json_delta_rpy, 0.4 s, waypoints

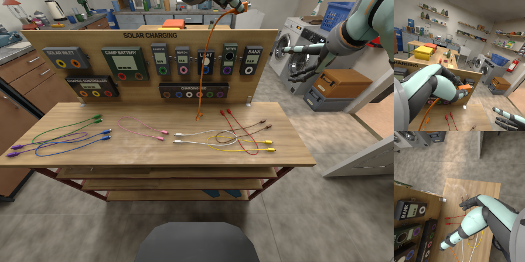R 541 -273 331, 71 54 -46, 0 -64 -77, 81, tips 13 -10 103, 18 89 104, 3 90 105. L 537 -91 455, 19 -86 -47, -98 -22 -1, 0, tips 13 -31 104, 13 -49 105, 6 -37 53. Base. Head 0 42. Camera 143 -1 500, 64 0 -77, 0 -100 0

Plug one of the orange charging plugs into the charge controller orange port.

{"right": {"position": {"x": 0.7, "y": 0.1, "z": -0.4}, "rotation": {"roll": 0.1, "pitch": 0.0, "yaw": -0.1}, "thumb": {"thumb_x": -0.1, "thumb_y": 0.0, "thumb_z": 0.0}}, "left": {"position": {"x": -20.0, "y": -30.0, "z": 30.0}, "rotation": {"roll": -0.1, "pitch": -0.1, "yaw": 0.2}, "thumb": {"thumb_x": 3.0, "thumb_y": -23.3, "thumb_z": -11.5}, "index": {"index_x": 5.2, "index_y": 23.1, "index_z": -11.7}, "middle": {"middle_x": -0.1, "middle_y": 0.0, "middle_z": -0.1}}, "base": {"forward": 0.0, "left": -0.5, "turn_left": 0.0}}
